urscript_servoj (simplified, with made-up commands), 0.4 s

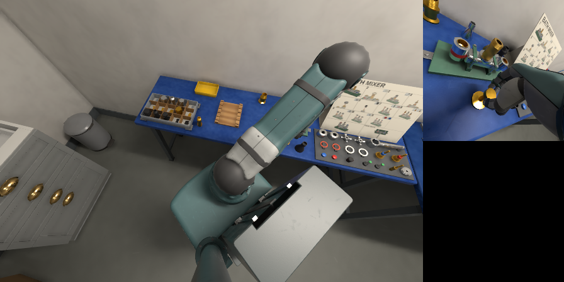R joints 89 46 124 -27 0, 82 -480 64, 0 0 -100, 1 -100 0, 23, tips 15 27 124, 21 66 125, 4 65 125. Torso joints 703. Base. Head -38 62. Camera -9 133 856, 37 -29 -88, -62 -79 0
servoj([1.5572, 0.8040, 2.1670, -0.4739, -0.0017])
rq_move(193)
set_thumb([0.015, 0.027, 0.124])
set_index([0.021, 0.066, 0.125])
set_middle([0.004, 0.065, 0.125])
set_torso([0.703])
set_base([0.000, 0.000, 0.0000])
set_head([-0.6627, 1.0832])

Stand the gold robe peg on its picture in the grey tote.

servoj([1.5279, 0.6302, 2.2497, -0.3824, 0.0010])
rq_move(233)
set_thumb([0.016, 0.039, 0.122])
set_index([0.021, 0.060, 0.123])
set_middle([0.004, 0.060, 0.123])
set_base([0.000, 0.000, 0.0001])
set_head([-0.6646, 1.0832])
